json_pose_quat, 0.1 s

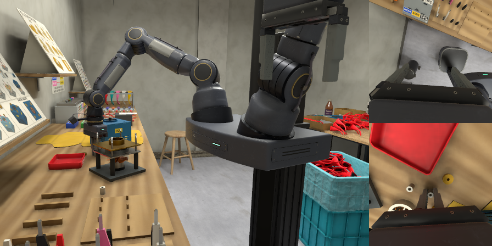R 460 -384 16, 0 0 -100, 32 -95 0, 14. L 299 438 343, 0 0 -100, 0 -100 0, 110. Base. Camera 654 744 337, -46 -87 -17, -88 47 2
{"right": {"position": [0.460, -0.384, 0.016], "rotation": [0.000, -0.987, -0.160, -0.002], "gripper": 0.014}, "left": {"position": [0.299, 0.438, 0.343], "rotation": [0.000, -1.000, 0.000, 0.001], "gripper": 0.110}, "base": [0.000, 0.000, 0.000]}

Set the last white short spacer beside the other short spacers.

{"right": {"position": [0.460, -0.384, 0.015], "rotation": [0.002, -0.987, -0.160, -0.003], "gripper": 0.027}, "left": {"rotation": [0.000, -1.000, 0.000, 0.000]}}
